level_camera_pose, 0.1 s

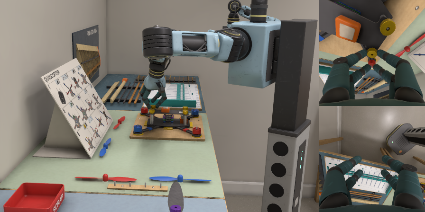R 373 255 2101, 0 100 0, 21 0 -98, 42, tips 19 -29 131, 19 29 131, -19 29 131, -19 -29 131. L -22 421 1637, -11 94 33, -94 0 -34, 17, tips 19 17 130, 19 -16 131, -19 -9 128, -19 11 129. Base. Camera 509, 1 26 97, 100 -2 0
R593564775500600500521500402042t500500500i500500500m500500500r500500500 L494605659489594533406500466017t500500500i500500500m500500500r500500500 B500500500

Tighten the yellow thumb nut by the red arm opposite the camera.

Rt500499501 L497605659511594533404501529002t500489496i500520492m500512495r500487495
